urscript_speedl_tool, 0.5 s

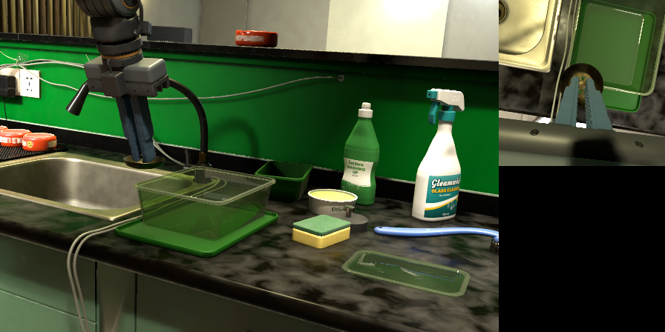R -172 189 963, 16 94 29, 90 -1 -43, 11. Camera 1180, 1 20 98, 100 -6 0

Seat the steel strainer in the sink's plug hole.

speedl(in_tool([0.082, -0.204, 0.091, 0.17, 0.00, -0.48]), a=5)
rq_move(255)
